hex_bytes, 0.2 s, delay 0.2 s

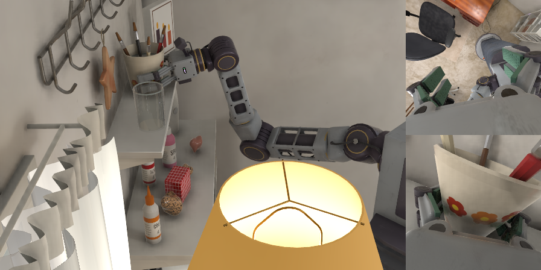R -189 594 1350, -97 18 -14, -14 -1 99, 98. L 572 558 759, 0 100 0, -68 0 73, 112. Camera 934, -2 50 86, 100 4 0

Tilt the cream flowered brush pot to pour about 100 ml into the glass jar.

89977276681F7DE7D34967F97FB7FF800800800000
